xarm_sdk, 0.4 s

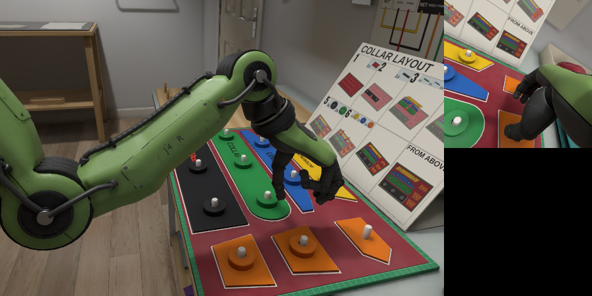R 570 -297 89, 0 -1 -100, 89 -46 1, 48, tips 15 15 124, 24 78 125, 7 78 125, -10 40 66. Base. Camera 243 -634 397, 41 79 -45, 89 -45 3
arm.set_servo_cartesian([570.1, -296.9, 88.9, 179.7, 0.4, 62.7])
arm.set_gripper_position(421)
arm.move_thumb(15.1, 15.5, 124.4)
arm.move_index(24.3, 77.8, 125.2)
arm.move_middle(6.6, 78.3, 125.5)
arm.move_ring(-9.9, 40.1, 65.9)
base.move(0.0, 0.0, 0.0)

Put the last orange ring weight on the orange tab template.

arm.set_servo_cartesian([609.2, -206.4, 92.0, 179.6, -0.2, 80.4])
arm.move_thumb(15.2, 15.7, 124.4)
arm.move_index(24.2, 77.8, 125.1)
arm.move_middle(6.5, 78.6, 125.4)
arm.move_ring(-9.9, 40.1, 66.0)
